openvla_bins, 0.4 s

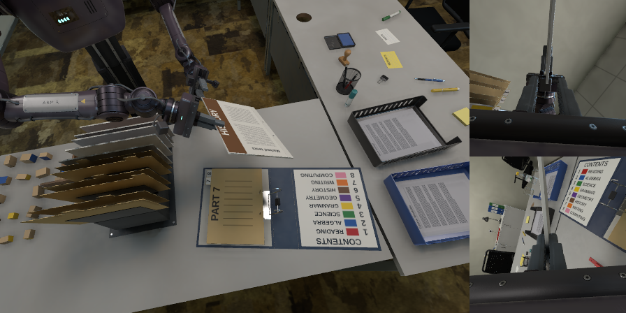R -44 -89 643, 94 26 24, -35 76 55, 4. L -110 -222 788, 30 64 -71, 34 -77 -55, 26. Base. Camera 1616, -5 -45 -89

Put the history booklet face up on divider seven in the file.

128 128 128 128 128 128 0 138 150 104 128 128 128 61 128 128 128
